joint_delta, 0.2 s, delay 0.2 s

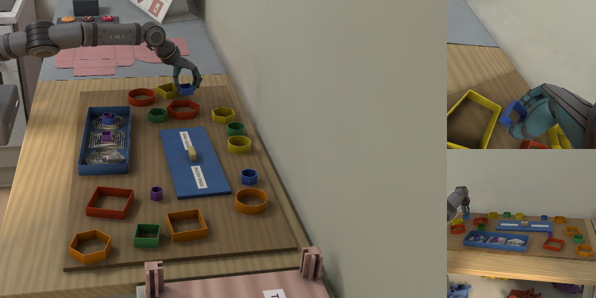R joints 19 69 54 41 -51 47 4, 718 18 914, 0 0 -100, 98 17 0, 34, tips 13 16 104, 18 62 105, 3 63 105. Torso joints 516. Base. Camera 513 -1652 1661, 17 85 -50, 98 -18 3

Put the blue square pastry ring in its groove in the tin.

R696355541774498447571485t501511498i500492498m500497499 B500500500
